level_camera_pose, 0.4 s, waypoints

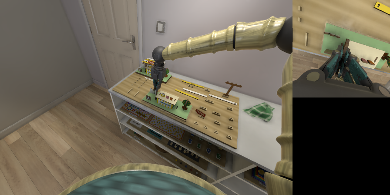R 76 486 607, 0 100 0, 85 0 -53, 5. Base. Head 9 44. Camera 629, 0 69 72, 100 0 0
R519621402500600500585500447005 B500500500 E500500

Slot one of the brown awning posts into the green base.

R519623402500600500585500447000
